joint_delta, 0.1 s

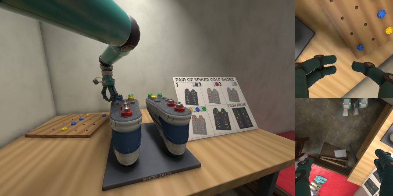R joints 106 60 -48 105 110 -114 -14, 412 -152 346, 0 0 -100, 1 100 0, 126, tips 0 -75 146, 12 74 147, -12 74 147. L joints 104 38 116 69 82 83 14, 409 641 124, -1 -1 -100, -14 99 -1, 28, tips 0 23 129, 12 -22 131, -12 -22 131. Torso joints 456. Base. Head 46 11. Camera 171 67 256, 68 70 -19, 72 -70 0

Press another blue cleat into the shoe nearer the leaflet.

R500500500500501499500500 L431548538423529473512501t500500500i500500500m500500500 B500500500
